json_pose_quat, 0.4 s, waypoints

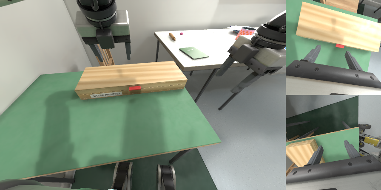R 395 -264 183, 8 7 -99, -97 -22 -9, 69. L 424 121 241, 41 8 -91, 21 -98 0, 80. Base. Head 4 47. Camera 119 6 385, 68 5 -73, 7 -100 0
{"right": {"position": [0.395, -0.264, 0.183], "rotation": [0.050, -0.781, 0.623, -0.009], "gripper": 0.069}, "left": {"position": [0.424, 0.121, 0.241], "rotation": [0.021, -0.971, -0.103, -0.214], "gripper": 0.080}, "base": [0.000, 0.000, 0.000], "head": [0.070, 0.819]}

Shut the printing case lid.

{"right": {"position": [0.396, -0.263, 0.182], "rotation": [0.056, -0.780, 0.623, -0.011]}, "left": {"position": [0.424, 0.122, 0.243], "rotation": [0.023, -0.971, -0.104, -0.212]}}
